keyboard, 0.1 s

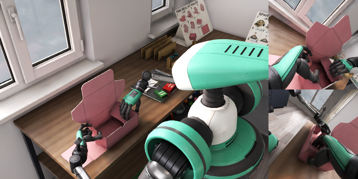R -21 937 1016, -11 98 -19, -66 -21 -72, 54, tips 15 14 125, 21 82 125, 4 85 125, -12 81 122, -28 82 109. L -192 916 900, 68 14 72, 73 3 -69, 39, tips 17 -9 112, 15 -82 114, 7 -44 74, -10 -40 66, -21 -39 60. Base. Camera 998, 0 60 80, 100 1 0

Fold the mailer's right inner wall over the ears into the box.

R> d1 f3 i1 l1 x9 thumb 0 1 0 middle 0 -2 0 ring 0 1 0 little 0 -1 0 L> z7
